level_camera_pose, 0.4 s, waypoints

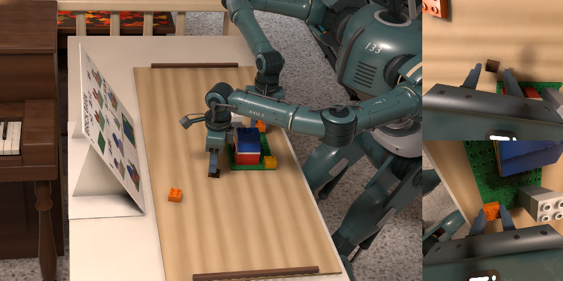R 247 1144 1665, -1 100 -1, -99 -1 -11, 30. L 108 1137 1459, 1 100 0, 8 0 100, 48. Base. Camera 1189, 5 59 81, 100 -9 0
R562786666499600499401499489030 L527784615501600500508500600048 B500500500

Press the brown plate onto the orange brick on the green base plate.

R563788666499600499401499489000 L528790615
